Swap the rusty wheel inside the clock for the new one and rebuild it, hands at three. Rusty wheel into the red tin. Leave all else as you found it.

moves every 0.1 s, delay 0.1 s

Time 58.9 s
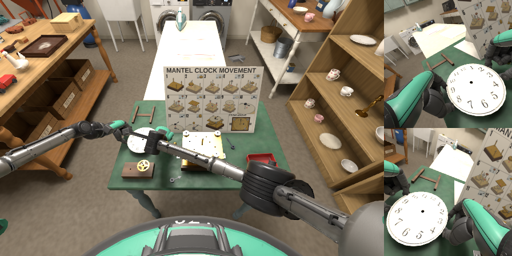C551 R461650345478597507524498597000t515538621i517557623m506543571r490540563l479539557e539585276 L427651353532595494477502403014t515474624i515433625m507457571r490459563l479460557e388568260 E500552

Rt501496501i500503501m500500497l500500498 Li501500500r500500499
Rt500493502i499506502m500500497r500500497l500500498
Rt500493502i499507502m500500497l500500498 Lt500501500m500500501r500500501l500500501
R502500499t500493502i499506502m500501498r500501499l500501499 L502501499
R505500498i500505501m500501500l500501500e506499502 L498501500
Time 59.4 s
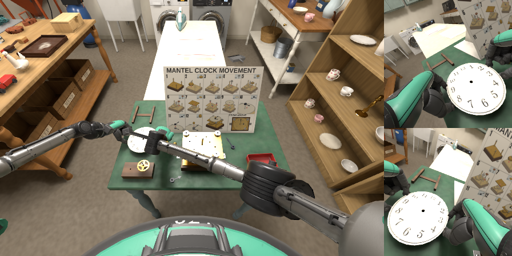C551 R461650345478597507523498597006t514531623i516562624m507543567r490540559l479540554e539585276 L428651353532595494477502403014t515474624i515432625m507457571r490459563l479460557e388568260 E500552

R508500498t501496501m500500502r500501502l500500502e510499504 L495501500m500499501r500500501
R509499498i500502500m500500503e511498505 L492500501
R508497498t500496500i499503500m500500506r500499505l500499504e512498507 L492498502t499502500i499499500m500500502r500500502l500500502
R506491499t500497500r500499505l500499504e513494510 L492494502m499500502r500500502
R505484499m499500505e512493511 L494486501
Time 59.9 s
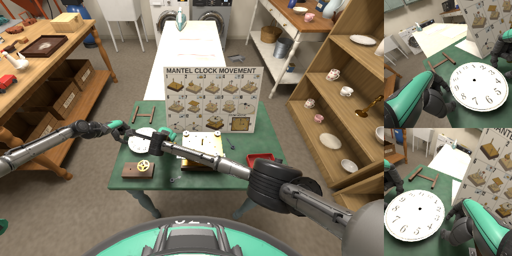C551 R465649344478597507524498597015t515526624i515568625m507544571r491540563l478539557e545584279 L424651354532595494477501403016t515475624i515432625m507457572r490459565l478460558e388568260 E500552

R503477499m499500502e510493509 L498475501i500499500m500500501l500501501
R501479499 L500476500m500500501
R500488499 L501486500
hold
L500500500l501500500
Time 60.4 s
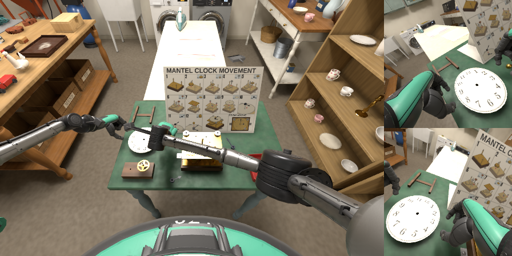C551 R466641344478597507524498597017t515524624i515569625m506544574r491540566l478539559e548582282 L423642354532595494477501403017t515476624i515431625m506457574r490459566l478461560e385563259 E500552

hold
hold
Lt500504501i500495501m500500504
Lt500515502i502484502m499498519
Lt500524502i504474502m498478542
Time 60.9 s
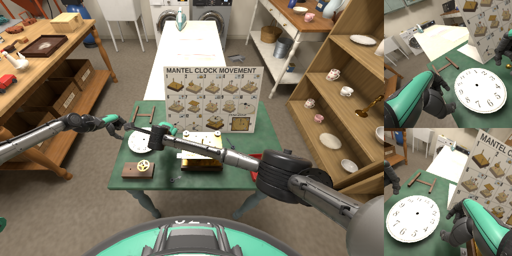C551 R466641344478597507524499597017t515524624i515569625m506544574r491540566l478539559e548582281 L423642354532595494477501403031t515484626i516420627m506457586r490459566l479461560e385563259 E500552

Lt501530498i505475499m499448545
Lt501522497i506483498m500446531
Lt500514497i505489497m502462510
Lm502481500
Lm501490499
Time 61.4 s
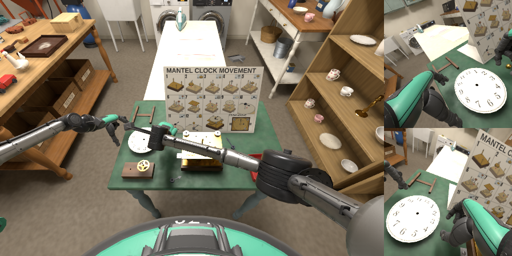C551 R466641344478597507524499597017t515524624i515569625m506544574r491540566l478539559e548582281 L423643354532595494477501403096t515511623i523395625m506400626r490459566l479461560e385563259 E500552

hold
hold
R511484499500498499500 L514493498502510501500t500493501i500503501m500504500
R523468498500496498500 L529487496503521502500t500487501i500508501m500510500
R538458497500493497500 L543481495505531504500t500484501i500511501m500513500
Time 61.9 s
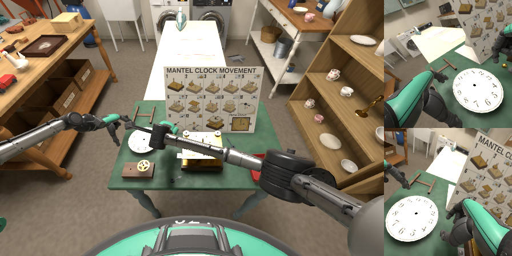C551 R470635344479598507521498598017t515524624i515569625m506544574r491540566l478539559e554581282 L429640353530595492464503407093t515506624i524398625m506398625r490459566l479461560e386564260 E500552

R547459496499492497500e553487506 L550478494505536505500t500487500i500512500m500512500
R553460495499491497500e557483503 L553477494505538505500t500487500i500511500m500512500
R554463495499490496500e557481499 L553477493505538504500t500486500i500512500m500512500
R556467494499489495500e557480493 L552477493505539504500t500486500i500512500m500512500
R558473494499489495500e557478487 L552477492506539504500t500489500i500511500m500512500
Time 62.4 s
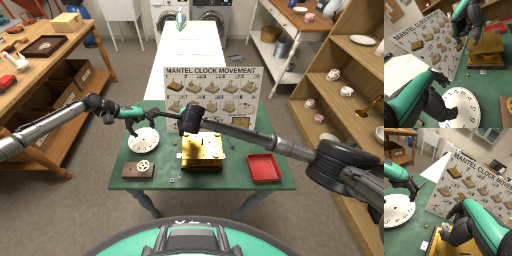C551 R495617341484599503506498600017t515524624i515569625m506544574r491540566l478539559e581573282 L454629350514598487414506449052t515484624i524417625m506418625r490459566l479461560e394565270 E500552

R561480494499489495500e557476480 L553477493506538504500t500498500i500512500m500511500
R564489493500488495500e556474474 L553478492505538504500t500499500i500505500m500505500
R565496493500488495500e554473468 L553480492505538504500t500498500i500505500m500504500
R565499493500488496500e549471464 L552484492506538503500
R564499494500488496500e542468463 L550488492506537501500t500499500i500503500
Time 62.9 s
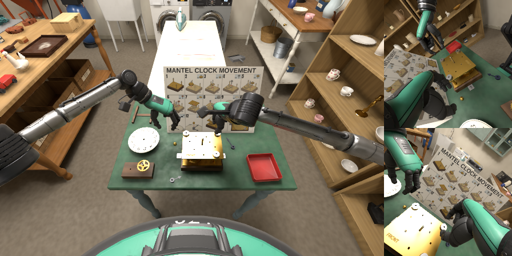C551 R527611338492600501485498599017t515524624i515569625m506544574r491540566l478539559e608560268 L480619346500600493401501514036t515479624i524428626m506428625r490459566l479461560e411564286 E500552

R563500493500489495500e537466462 L545493492506535499500t501493499i500505499m500505499r500500498l500499498
R561500494500489495500 L532500494504525499500t500499500i500501500m500500501r500501500l500499500
R556500494500490496500 L518508497502514499500i500499500m500499500
R542500496500493497500 L506508499l500500501
R526500497500495498500 Lr500500501
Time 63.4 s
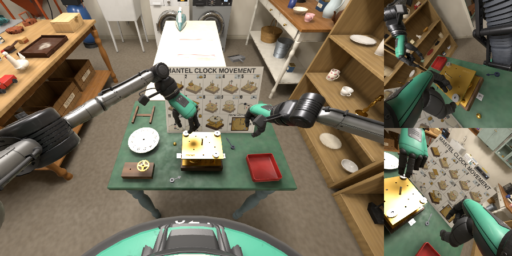C551 R556612335499600501468499595017t515524624i515569625m506544574r491540566l478539559e622545251 L494620344500600499413500550033t515477624i524429625m506429625r490460566l479460560e425563293 E500552

R511500499 Lt500501500
hold
R500500500
hold
hold
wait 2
